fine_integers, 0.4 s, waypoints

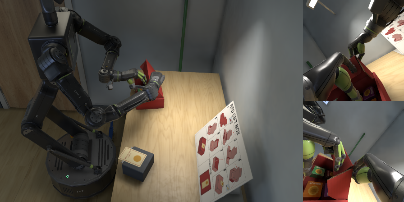R 530 -84 956, 19 56 -81, 28 76 59, 0, tips 15 46 122, 23 50 125, 6 48 124, -10 43 56, -22 42 51. L 463 -74 944, 74 -2 -68, -68 0 -74, 59, tips 6 21 118, 19 -53 125, 8 -54 125, -10 -43 56, -21 -42 51. Base. Camera 360 -1264 1888, 9 74 -67, 99 -11 2
53041,-8449,95580,4974,28584,9287,0,1489,4586,12235,2271,5019,12528,557,4807,12390,-1019,4273,5633,-2229,4152,5101,46293,-7394,94443,-17305,17432,-7806,5944,584,2088,11838,1855,-5277,12542,788,-5436,12520,-990,-4289,5580,-2132,-4183,5059,0,0,0

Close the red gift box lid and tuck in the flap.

50838,-8509,93943,5706,28342,9108,18,1943,7115,10921,1757,3154,11646,440,3556,11646,-1028,4290,5617,-2202,4145,5063,44003,-7359,91682,-17335,17435,-7780,6071,582,2142,11809,1815,-5437,12587,844,-5456,12525,-1023,-4226,5605,-2148,-4176,5058,30,9,-1
